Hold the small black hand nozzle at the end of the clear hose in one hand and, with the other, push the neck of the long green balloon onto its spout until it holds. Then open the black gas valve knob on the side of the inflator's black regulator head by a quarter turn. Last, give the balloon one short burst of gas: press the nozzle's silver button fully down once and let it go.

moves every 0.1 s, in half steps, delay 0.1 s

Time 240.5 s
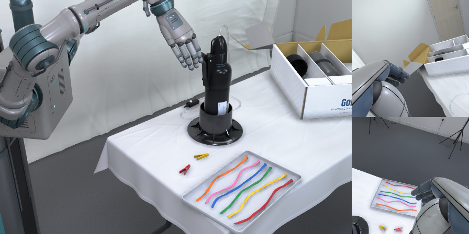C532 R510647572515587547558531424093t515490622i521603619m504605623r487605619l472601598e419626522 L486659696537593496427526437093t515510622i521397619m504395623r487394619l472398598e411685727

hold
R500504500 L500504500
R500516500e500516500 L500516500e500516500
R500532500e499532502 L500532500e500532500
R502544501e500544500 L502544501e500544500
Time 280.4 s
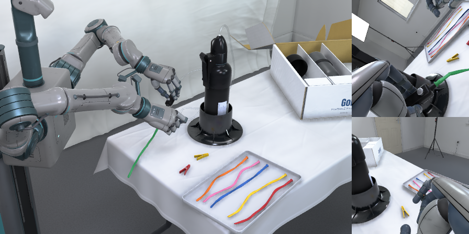C532 R498717587518578560596500470023t517519606i517578606m506537587r491532579l482532570e406659506 L498720639540591513418529549018t515471623i521438623m504438624r488446619l473444607e422699723

R496486464499506502500e485534465 L509512596497516524500
R495484465500508500500e486532467 L523522589496514524500
R496484464500508500500e486534467 L539532585496514524500
R497486464500506500500e488534470 L550540576498514522500
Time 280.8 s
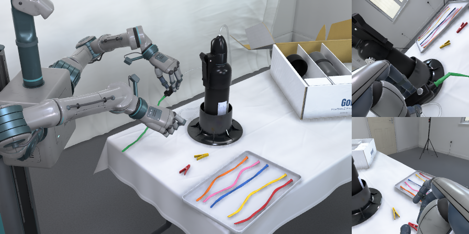C532 R497713579522579558594500465023t517519606i517578606m506537587r491532579l482532570e402668496 L500724662523597504421516559018t515471622i521438623m504438624r488446619l473444607e412718726

R497488464500506500500e487534472 L556544569498514522500
R496486464500506500500e488534474 L558546568496514522500
R495484465500506500500e488534476 L557546565497514520500
R495484465500508500500e489536478 L556548561497514518500
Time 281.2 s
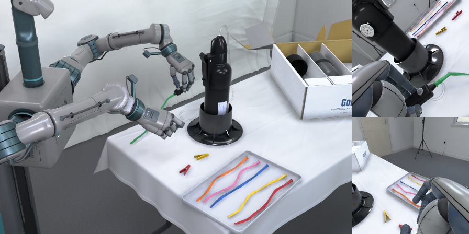C532 R496711572524578557592500461023t517519606i517578606m506537587r491532579l482532570e400673491 L510733675509600500425506566018t515471622i521438623m504438624r488446619l473444607e415713726

R495486465500508500500e491534481 L545548546498510514500
R495486465500506500500e490532483 L534548528500506508500
R495486465500506500500e490532483 L522546512
R495486465500506500500e491530487 L514542502500500500500
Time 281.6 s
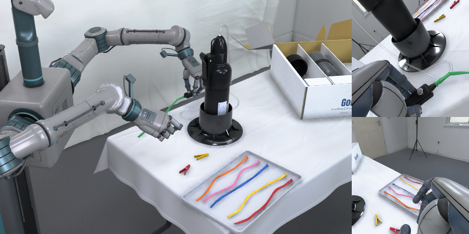C532 R495707563527578556590500456023t517519606i517578606m506537587r491532579l482532570e397683486 L519744685497600498431499572018t515471622i521438623m504438624r488446619l473444607e423704724

R497488472498506499500e492524490 L510534501
R497492482e497514495 L506522500
R498496491500502500500 L504510499
L500504500
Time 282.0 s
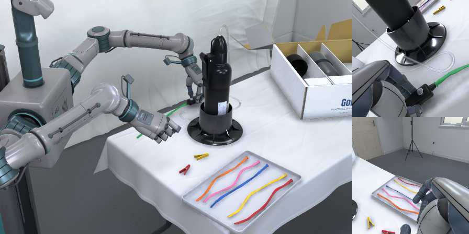C532 R494705558529579555588500453023t517519606i517578606m506537587r491532579l482532570e396686484 L521751685497600498431499572018t515471622i521438623m504438624r488446619l473444607e425704723

hold
hold
hold
L500500500
L500504500
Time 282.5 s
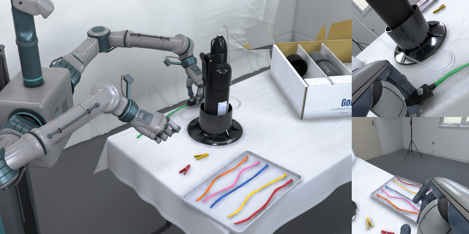C532 R494705558530578555588500452023t517519606i517578606m506537587r491532579l482532570e396686484 L521751685497600498431499572018t515471622i521438623m504438624r488446619l473444607e424704723

L500508500
L500510500
L500510500
L500510500
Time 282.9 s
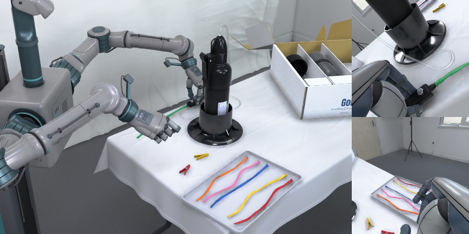C532 R494705558530578555588500452023t517519606i517578606m506537587r491532579l482532570e396686484 L521753685497600498431500572018t515471622i521438623m504438624r488446619l473444607e425704723

L500500500
hold
hold
hold
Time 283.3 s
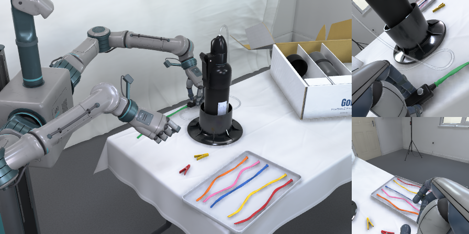C532 R494705558530578555588500452023t517519606i517578606m506537587r491532579l482532570e396686484 L521753685497600498431500572018t515471622i521438623m504438624r488446619l473444607e425704723

hold
hold
hold
Lt502478492i499512497m500508497r500499500l499499500
Lt501489496i499502499m500500498r500493501l499492501
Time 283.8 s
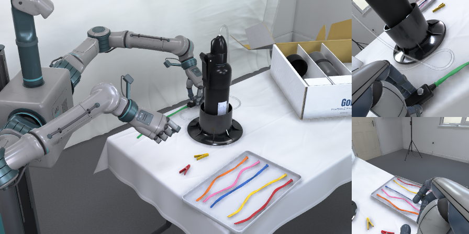C532 R494705558530578555588500452023t517519606i517578606m506537587r491532579l482532570e396686484 L521753685497600498431500572018t515471622i521438623m504438624r488446619l473444607e425704723

Lt500503499i500491500m500491499r499482501l499486501
Lt500509500i500489501m500487499r500479500l500484500
Lt500511500i500491500m500488499
Li500492499l501492499
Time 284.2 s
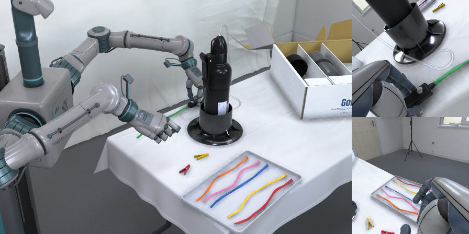C532 R494705558530578555588500452023t517519606i517578606m506537587r491532579l482532570e396686484 L521753685497600498431499572032t515476622i521429624m504428623r487428620l472430608e425704723

Lt500503500m500498500r500498500l500494499
Li500497499
hold
hold
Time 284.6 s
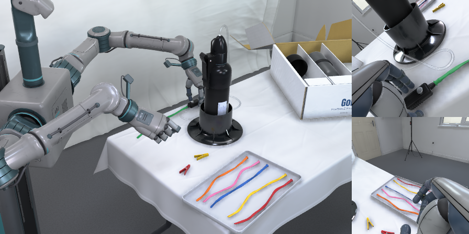C532 R494705558530578555588500452023t517519606i517578606m506537587r491532579l482532570e396686484 L521753685497600498431500572042t515481622i521424623m504424623r488424619l472422607e425704723

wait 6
L498490499t500509500i500491500m500491500r500491500l500492498
L496472501
L496454501i500493500l500493498
L494448500l500497499
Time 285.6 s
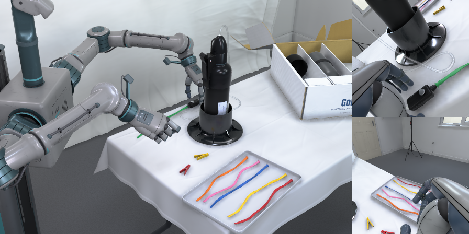C532 R494705558530578555588500452023t517519606i517578606m506537587r491532579l482532570e396686484 L521749685497600498431500572057t515488622i521416623m504417623r488416619l472415606e424704723

L496456501
L498478501
L500494500
hold
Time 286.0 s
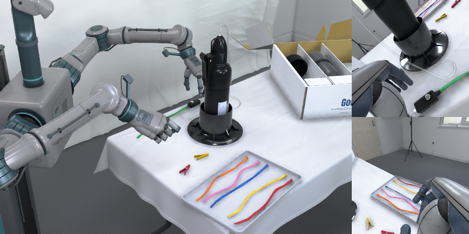C532 R494705558530578555588500452023t517519606i517578606m506537587r491532579l482532570e396686484 L520742685497600498431500572059t515490622i521415623m504415623r488415619l472414605e424703723

hold
Li500499500l500501500
Lt500504500i500495499m500497500r500504500
Lt500511501i501488499m501491501r500519497l501511502
Lt500517500i502484497m502484500r501539482l505534496
Lt500516500i502486497m502483500r503545469l508547480
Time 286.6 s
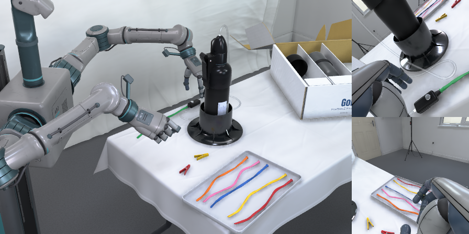C532 R494705558530578555588500452023t517519606i517578606m506537587r491532579l482532570e396686484 L520742685497600498431500572078t515499623i522404621m505407624r487434616l474426607e424703723

Lr504535464l508541467
Li501497499l505522471
Ll503507482
Lr500501495
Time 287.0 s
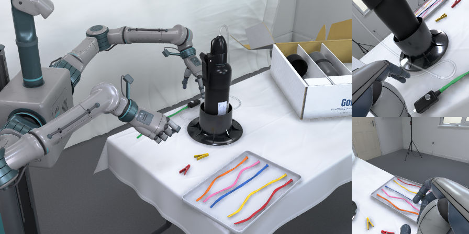C532 R494705558530578555588500452023t517519606i517578606m506537587r491532579l482532570e396686484 L520742685497600498431500572093t514509622i523397619m506396623r491468582l480467576e424703723

L500496500498498501500t501490500i500509503m500510500l502500496
L501490498493492504500t501488500i500510503m500511500r500500498l501500498
L501482496487486509500i500511503m500511500
L502476494480480513500t500491500i500511502m500511500
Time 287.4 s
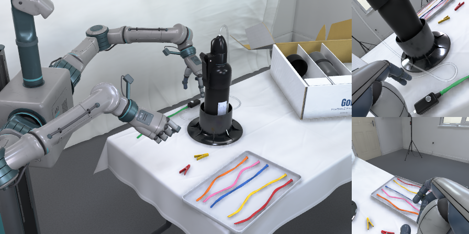C532 R494705558530578555588500452023t517519606i517578606m506537587r491532579l482532570e396686484 L520740685495600494428501569080t515500623i524405622m506404623r491468579l481467571e424703723

L500472492477476515500t500490500i500512501m500511500
L500472494475474514500t500490500i500512501m500511500
L500472494475474514500t500492500i500511500m500512500
L500472494477476516500t500494500i500510500m500512500
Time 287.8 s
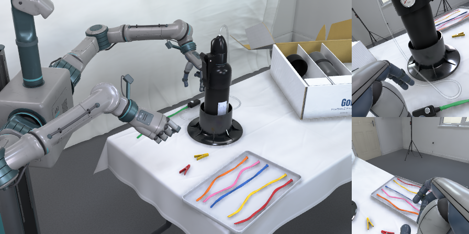C532 R494705558530578555588500452023t517519606i517578606m506537587r491532579l482532570e396686484 L520734683488596476416503555056t515489622i524419623m506417623r491468578l481467571e424702723

L500472494475476516500t500495500m500512500
L500472494475476514500t500494500i500508500m500506500
L500472494475476514500t499492500m500504500
L500472492475474514500t499492500
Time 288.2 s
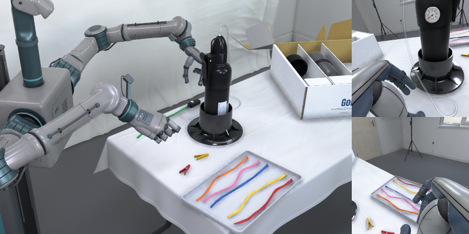C532 R494705558530578555588500452023t517519606i517578606m506537587r491532579l482532570e396686484 L520728681484588456408502538038t515483623i524429623m506429623r491468578l481467571e423703724

L500474494477474515500t500501499i500502499m500503499
L498474493477476516500t501493498i500505499m500506498r500501497l501501498
L498472491475476516500t500496500i500499500m500500499r500500499l501500500
L498472493475476514500
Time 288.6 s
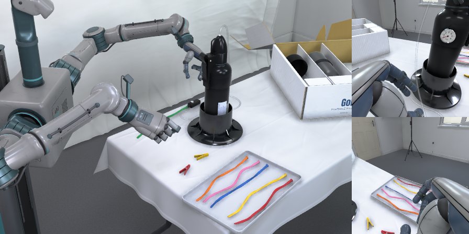C532 R494705558530578555588500452023t517519606i517578606m506537587r491532579l482532570e396686484 L519721678485575436402495518026t515475622i524434623m506434622r491469577l482468570e420706725

L498472493477476515500m500497501r500500501
L498474493477476515500i500499500
L498474491477476515500
L498474493475474514500
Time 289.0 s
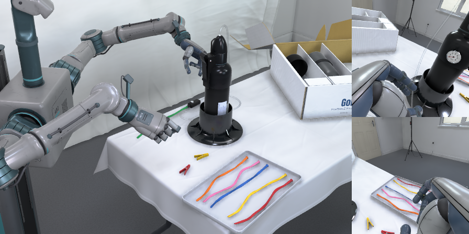C532 R494705558530578555588500452023t517519606i517578606m506537587r491532579l482532570e396686484 L519715676489563423401487503028t515474623i524431623m506431623r491469578l482468570e418708725

L496474493475476514500
L496474491475476514500
L496474491477476515500
L496474491477476515500
